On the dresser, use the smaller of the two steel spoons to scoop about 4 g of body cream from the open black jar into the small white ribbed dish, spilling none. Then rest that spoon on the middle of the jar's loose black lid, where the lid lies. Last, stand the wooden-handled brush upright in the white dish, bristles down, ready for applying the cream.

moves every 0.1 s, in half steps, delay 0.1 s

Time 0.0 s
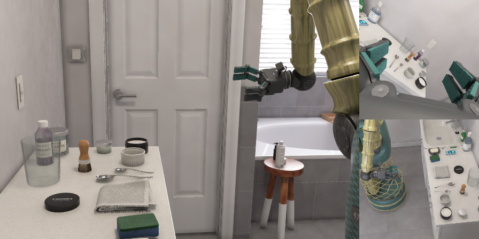C514 R553549574402507481480458589112e585445522

hold
R501494498
R501482498e500484500
R501466498e499466502
R500454500e500456500
R500446500e503454488
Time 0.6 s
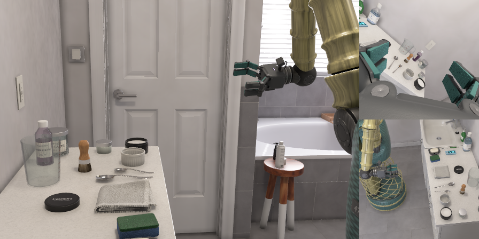C514 R553544574402507481480458589112e585441521

R501450498e502456490
R501458498e500460500
R500460500e501460503
R500460500e501458503
R501458498e499458502
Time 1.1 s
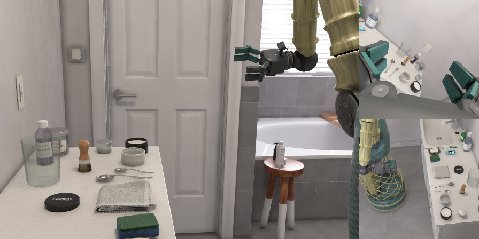C514 R553532574402507481480458589112e585430520

R501460498e498458504
R500468500e497462512
R500484500e496476514
hold
hold
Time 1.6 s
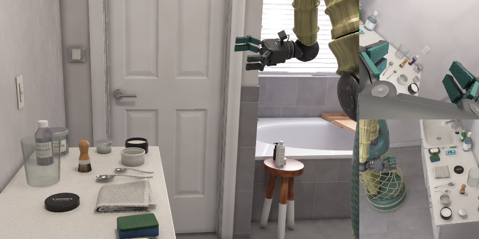C514 R553524574402507481480458589112e584420522

hold
hold
R483506504499500493460
R461516509497500486460
R426530514496502474460e424516463
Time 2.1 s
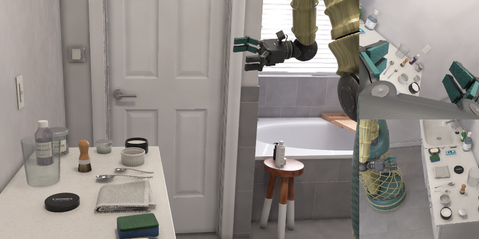C514 R551525574402510481479460589112e583420521

R403542519494506465500e393526445
R388550517491508461500e383536434
R381556514491510461500e383544428
R382560510493512462460e389548428
R387566505494514465460e396552429
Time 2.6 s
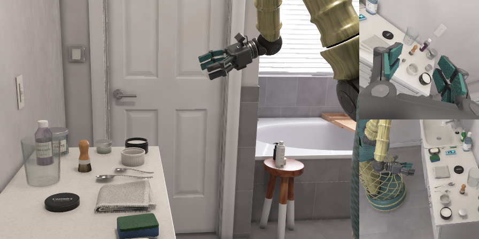C514 R523538579409539484472475593070e557428508

R391574496493516466465e403558432
R396582490492518468500e410562435
R404586485492518473500e416564442
R411594479493518475500e421568446
R420602474493518475500e427570451
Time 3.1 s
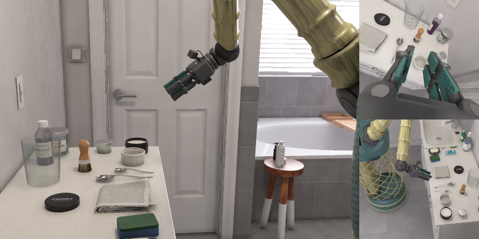C514 R496560578423563491480489597030e532444492

R426606470494518478500e435570454
R434610467494518480500e439574459
R443610465495516482500e444572463
R456604466496516485500e452566470
R467590470497514488500e462558477
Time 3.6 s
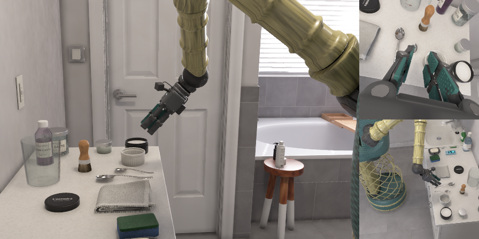C514 R478589570435576498494498600030e515463481

R479566478498510490500e473544482
R487540486498506495500e484528491
R497516492
R502504496
hold
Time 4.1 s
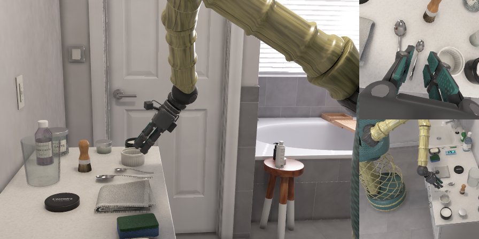C514 R473601566440580500500500600030e508472478

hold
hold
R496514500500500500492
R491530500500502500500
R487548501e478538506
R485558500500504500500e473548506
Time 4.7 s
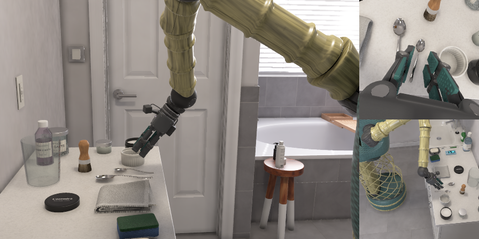C514 R472606566440580500501500600030e507474479

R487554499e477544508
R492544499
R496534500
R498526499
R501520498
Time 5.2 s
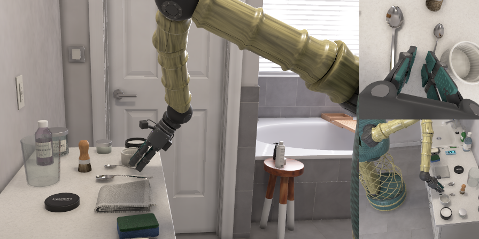C514 R469618566440580501503500600022e502485481

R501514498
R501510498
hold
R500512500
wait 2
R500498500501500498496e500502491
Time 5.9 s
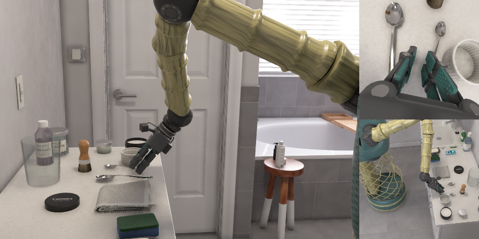C514 R469620566439579501503500600022e501486482

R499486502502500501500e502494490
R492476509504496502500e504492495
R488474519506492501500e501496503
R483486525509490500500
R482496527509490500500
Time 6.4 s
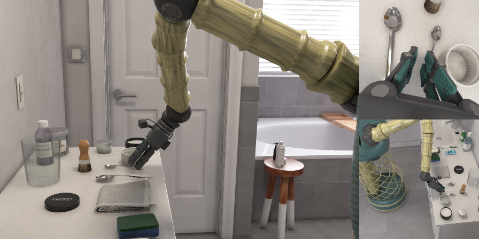C514 R468616568439579502500498600018e501486481

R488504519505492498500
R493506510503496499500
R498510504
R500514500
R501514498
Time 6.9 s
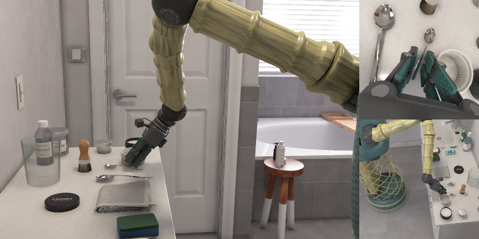C514 R465618573440580502494493600018e500488484

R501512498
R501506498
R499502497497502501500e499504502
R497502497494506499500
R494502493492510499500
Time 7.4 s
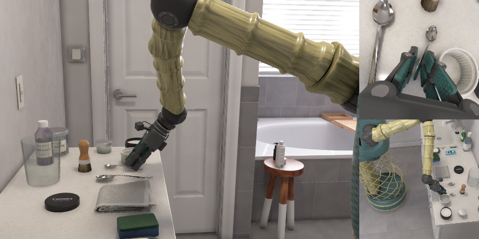C514 R465620572439580501495494600018e499490485

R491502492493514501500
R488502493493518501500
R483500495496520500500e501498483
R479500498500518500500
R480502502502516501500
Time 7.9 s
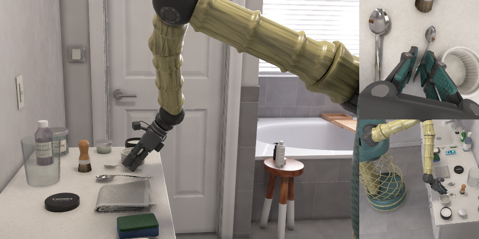C514 R463620571440580505508500600018e500488484

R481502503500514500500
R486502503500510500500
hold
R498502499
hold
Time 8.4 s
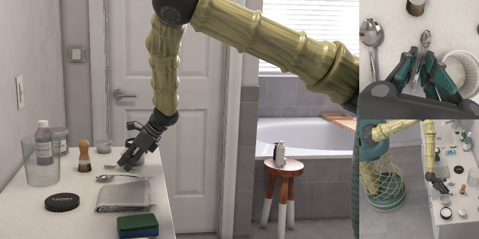C514 R459620571441580511518500598018e500488481

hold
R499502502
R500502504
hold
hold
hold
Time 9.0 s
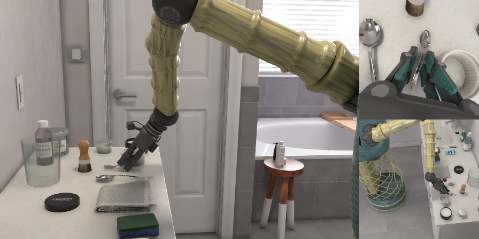C514 R459620572441580511518500598018e500488481

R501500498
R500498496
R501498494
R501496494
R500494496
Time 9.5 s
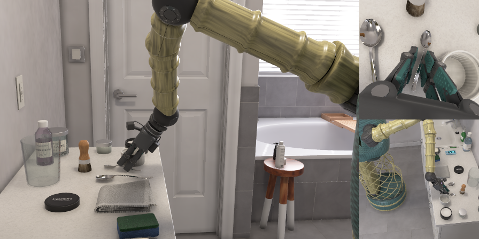C514 R459620571441580511519500598018e501487481

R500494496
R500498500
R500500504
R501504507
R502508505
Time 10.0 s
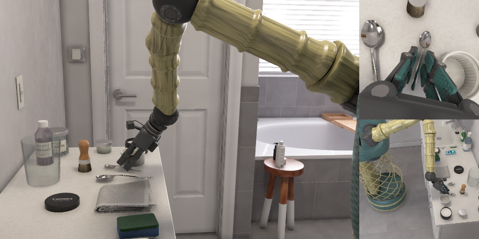C514 R459619571441580511518500598018e501487481

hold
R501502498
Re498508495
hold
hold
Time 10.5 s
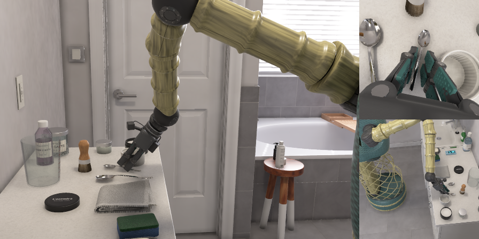C514 R459620572441580511518500598018e500488481

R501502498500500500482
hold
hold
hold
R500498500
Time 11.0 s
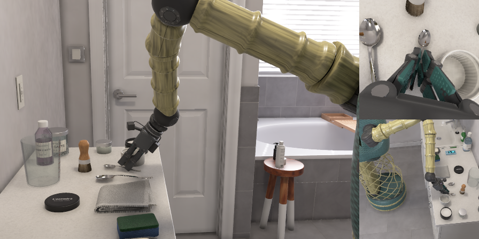C514 R459620572441580511519500598007e500488481

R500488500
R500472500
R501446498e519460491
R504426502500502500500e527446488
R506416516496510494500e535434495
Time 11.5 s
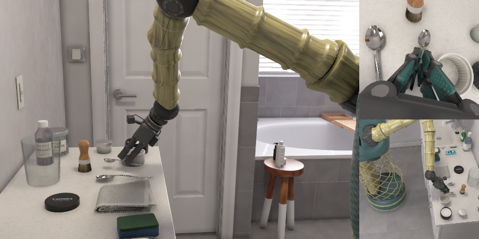C514 R459613572441580511518500598007e503483480

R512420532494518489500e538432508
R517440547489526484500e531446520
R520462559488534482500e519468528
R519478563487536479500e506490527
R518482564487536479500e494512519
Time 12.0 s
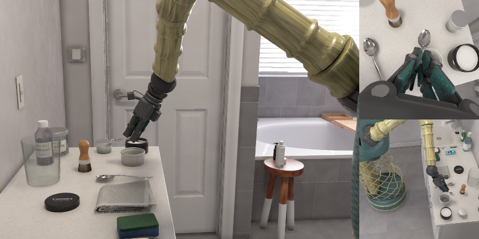C514 R463597583454588516540504592007e510469483

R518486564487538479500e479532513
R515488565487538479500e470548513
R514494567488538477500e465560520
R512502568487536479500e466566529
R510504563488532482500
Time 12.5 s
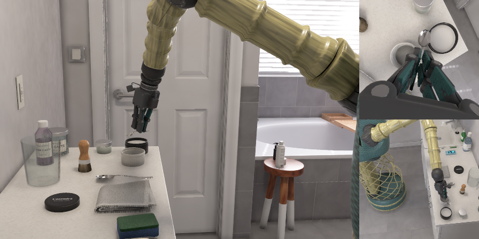C514 R467594601479596516569504572007e505478488

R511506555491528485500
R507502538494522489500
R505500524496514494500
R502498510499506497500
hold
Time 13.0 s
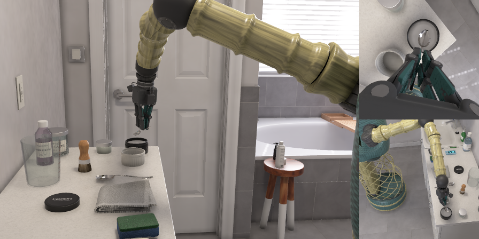C514 R469595612492599511582500557007e500490497

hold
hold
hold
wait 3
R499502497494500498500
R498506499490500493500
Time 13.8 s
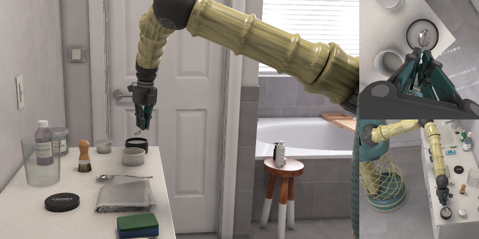C514 R469595612492599512582500557007e500490497

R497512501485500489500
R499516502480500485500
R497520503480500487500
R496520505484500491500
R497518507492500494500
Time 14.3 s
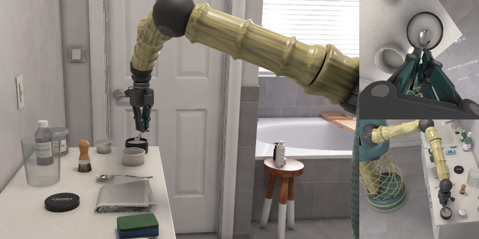C514 R468599613502600497582500557007e499496507

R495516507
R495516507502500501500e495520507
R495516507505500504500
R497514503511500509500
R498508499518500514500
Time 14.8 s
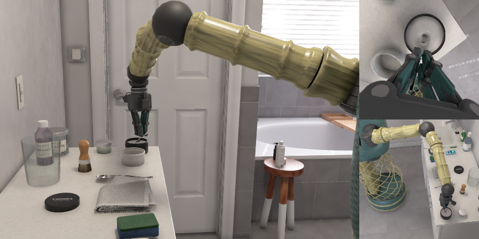C514 R467604615504600495582500557007e498501511

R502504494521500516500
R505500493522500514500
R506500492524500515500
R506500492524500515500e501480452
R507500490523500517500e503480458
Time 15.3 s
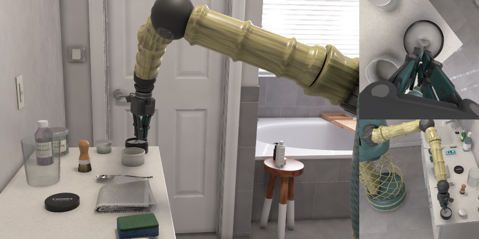C514 R467606614491599513582500557007e498496501

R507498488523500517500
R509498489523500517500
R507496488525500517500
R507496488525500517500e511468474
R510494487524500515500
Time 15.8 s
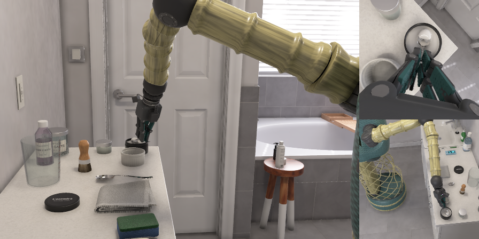C514 R469606612476591534582501557007e501488492

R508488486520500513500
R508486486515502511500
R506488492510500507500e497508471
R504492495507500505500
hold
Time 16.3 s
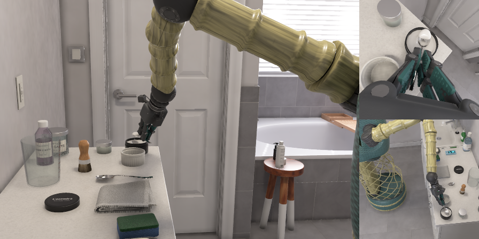C514 R471604609467581549582500557007e501486483

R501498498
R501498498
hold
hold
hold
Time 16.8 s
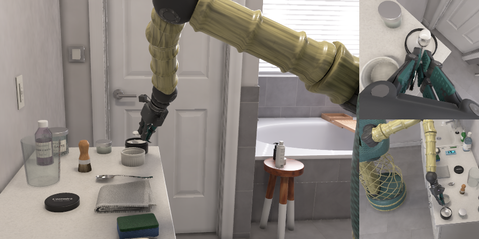C514 R472603608466580550582500557007e501487482

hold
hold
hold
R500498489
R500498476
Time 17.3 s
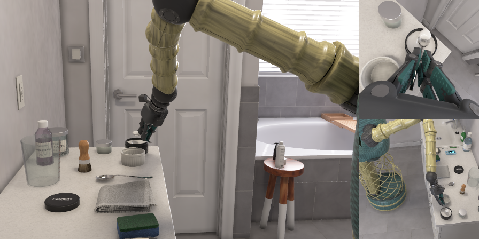C514 R471603608466580550582500557007e501487482

R500498454
R501498437e505498443
R502498429e507498433
R501500426e510498432
R501500426e514492436
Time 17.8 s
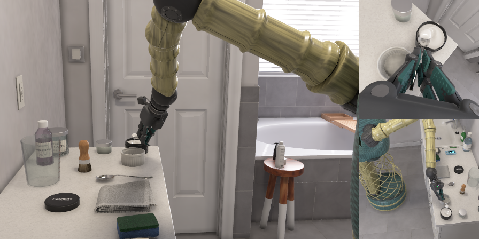C514 R472603596465580550582500557007e502486470

R501500428497502501500e519482447
R497496437485512509500e527452488
R495492452472522519500e535422535
R491488470460530526500e541402581
R491486485453536532500e547398614
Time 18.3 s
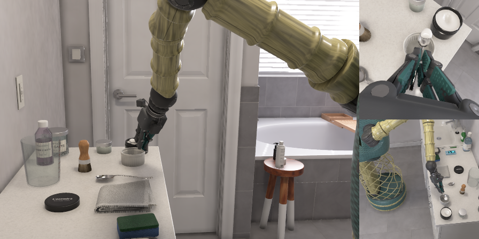C514 R471602579464582545587511549007e508477462

R491484496449538537500e553404634
R492484503448540539500
R494482508446542540500
R495482511446542540500
R497484512446542540500e563460636
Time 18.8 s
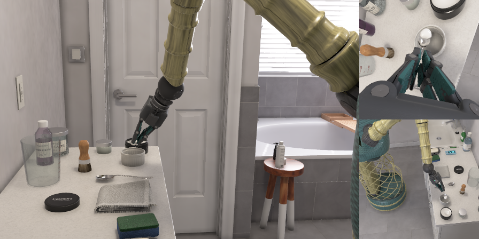C514 R468599577449583524585552502007e522454495

R501486513446542540500e561474627
R503488514448542539500e562484623
R506488516448544539500e565494622
R510490517448544541500e564502619
R511492516448542541500e563512617
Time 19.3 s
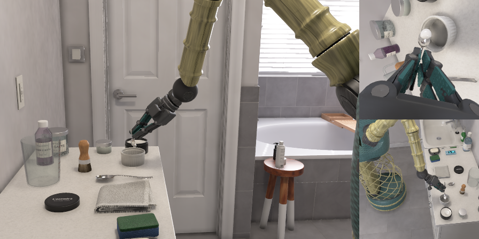C514 R468595580428568511551564443007e539448528

R513496514448542541500e562522614
R515498515448542539500e561530611
R518502514448540539500e562540609
R519504512448540539500
R518506510454538535500
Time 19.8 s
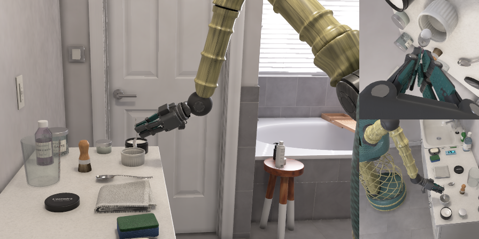C514 R471595585412545516501536407007e555454558

R516504509460532531500
R511504505473522523500
R506502501484514513500e515524531
R503500499493508506500
R501498498497502501500
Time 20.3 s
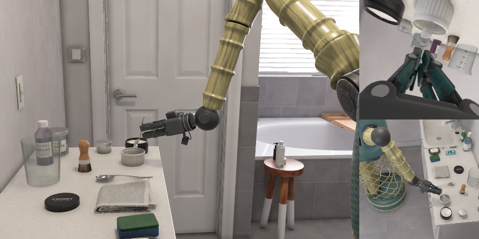C514 R475596587409530528471501404007e567465577

hold
hold
hold
hold
hold
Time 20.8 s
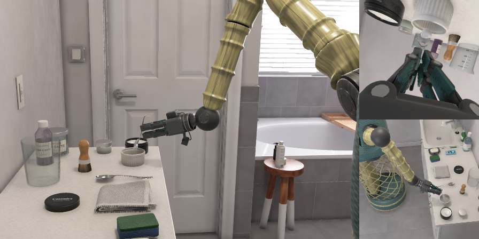C514 R475596587409530529470500405007e567465577

R501498498
hold
hold
hold
hold
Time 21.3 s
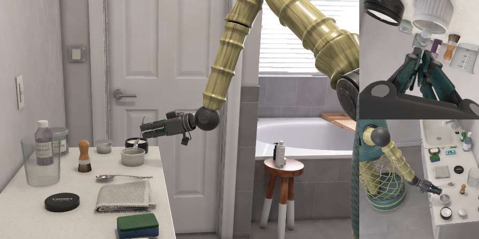C514 R475596587409530529470500405007e567465577

hold
hold
R502506496
R504516495
R505526493
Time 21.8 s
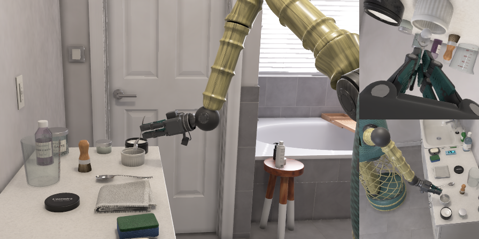C514 R475596587409530529470500405007e567465578

R506530492e486528512
R508528491e487524510
R510520491e492518508
R514512493
R516510494
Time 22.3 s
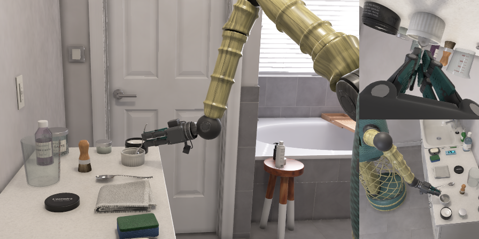C514 R477603585409530529470500405007e564471581

R515504496
R513498495
R511490496
R509484495
R508480497
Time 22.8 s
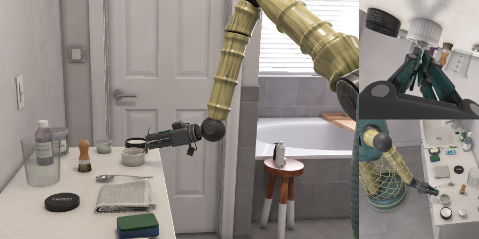C514 R480604584409530529470500405007e565471581

R508482497
R506482496e503482488
R506480496e500482485
R506480496
R505480498
